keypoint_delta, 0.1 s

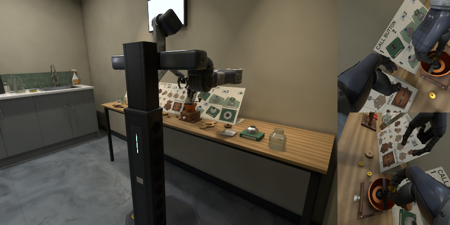R 172 282 1464, -5 100 1, -28 -3 96, 16, tips 15 31 123, 23 63 125, 7 62 124, -10 43 56, -22 42 51. L 118 209 1586, 0 100 0, -97 0 -23, 36, tips 15 -21 124, 23 -72 126, 7 -72 125, -10 -40 66, -21 -39 59. Base. Camera 473, -1 27 96, 100 3 0

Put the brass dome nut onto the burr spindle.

R500504500496499515505500486t502509497i499494498m500498499r500499500l500500500 L500500500500500500500500500t500500500i500500500m500500500r500500500l500499500 B500500500
